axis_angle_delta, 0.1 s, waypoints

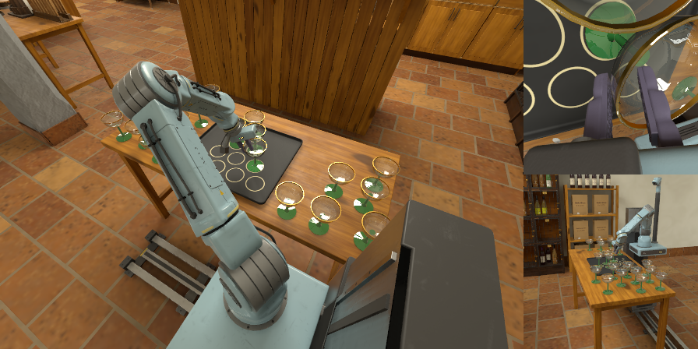R 345 -416 97, -36 -13 -92, -86 -32 39, 22. Base. Camera -23 117 705, 31 -57 -76, -88 -48 0

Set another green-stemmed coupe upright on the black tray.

position: 0.0 0.0 0.1; rotation: 0.05 0.17 0.98 0.5; gripper: 2.6
base: 0.1 0.0 0.0
